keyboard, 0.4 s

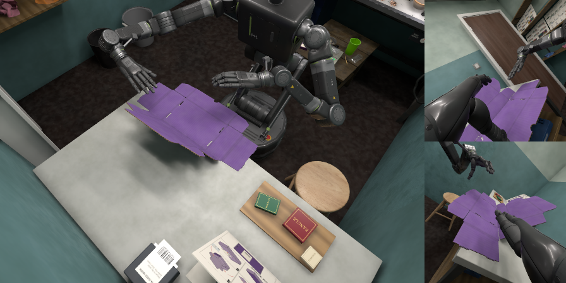R -277 895 799, 24 94 -25, 66 -35 -67, 30, tips 56 104 74, 27 145 96, 4 153 102, -17 145 97, -39 121 88. L 74 831 733, -70 71 -10, 70 71 10, 96, tips 15 28 114, 21 -122 114, 4 -123 115, -12 -124 110, -29 -120 89. Base. Camera 1804, 2 86 51, 100 -2 0

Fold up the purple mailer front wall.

R> d17 f5 w19 i1 e1 j1 L> f5 w5 e1 thumb 0 -3 2 index 0 10 8 middle 0 11 8 ring 0 12 9 little 1 11 9
